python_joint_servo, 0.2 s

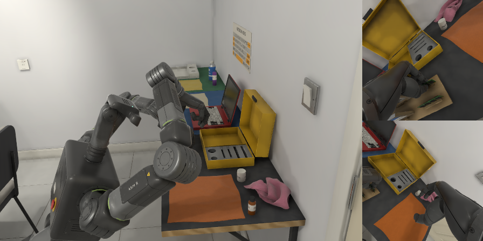R joints 160 27 -75 92 -83 108 -113, 497 -84 248, 0 0 -100, 100 0 0, 52, tips 15 13 124, 24 80 126, 6 80 125, -10 40 66, -21 39 60. L joints 138 46 -85 120 84 -79 57, 537 111 36, 1 0 -100, -94 34 0, 0, tips 15 -37 124, 23 -51 126, 6 -52 124, -10 -40 63, -21 -39 57. Torso joints 39. Base. Camera 140 -999 713, 30 86 -41, 94 -35 -5
right.servo_j([2.792, 0.472, -1.304, 1.603, -1.441, 1.891, -1.974])
right.gripper.move(0.052)
right.move_thumb(0.015, 0.013, 0.124)
right.move_index(0.024, 0.080, 0.126)
right.move_middle(0.006, 0.080, 0.125)
right.move_ring(-0.010, 0.040, 0.066)
right.move_little(-0.021, 0.039, 0.060)
left.servo_j([2.417, 0.801, -1.483, 2.090, 1.458, -1.384, 0.989])
left.gripper.move(0.000)
left.move_thumb(0.015, -0.037, 0.124)
left.move_index(0.023, -0.051, 0.126)
left.move_middle(0.006, -0.052, 0.124)
left.move_ring(-0.010, -0.040, 0.063)
left.move_little(-0.021, -0.039, 0.057)
torso.move(0.039)
base.move(0.000, 0.000, 0.000)

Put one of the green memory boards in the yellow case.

right.move_thumb(0.015, 0.013, 0.125)
left.servo_j([2.419, 0.802, -1.478, 2.084, 1.468, -1.384, 0.975])
left.move_thumb(0.017, -0.053, 0.118)
left.move_index(0.023, -0.046, 0.123)
left.move_middle(0.006, -0.049, 0.123)
left.move_ring(-0.010, -0.041, 0.061)
left.move_little(-0.020, -0.040, 0.055)
